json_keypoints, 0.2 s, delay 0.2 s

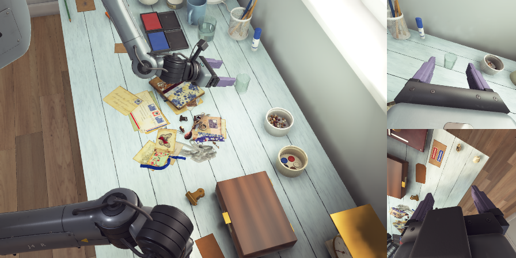R 461 46 238, 0 0 -100, 0 -100 0, 94. L 164 674 117, 38 82 -43, 91 -42 0, 75. Base. Camera 612 -122 1012, -34 49 -80, 78 62 5
{"right": {"points": [461.0, 46.4, 358.5, 460.9, 103.4, 238.5, 460.9, -10.6, 238.5]}, "left": {"points": [118.0, 575.6, 168.1, 206.9, 653.8, 116.7, 120.5, 694.0, 116.8]}, "base": [0.0, 0.0, 0.000]}

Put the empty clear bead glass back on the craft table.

{"right": {"points": [461.0, 46.4, 358.6, 461.0, 103.3, 238.6, 461.0, -10.7, 238.6]}, "left": {"points": [115.6, 571.0, 177.4, 204.8, 649.3, 126.5, 118.4, 689.6, 126.5]}, "base": [0.0, -0.1, 0.000]}
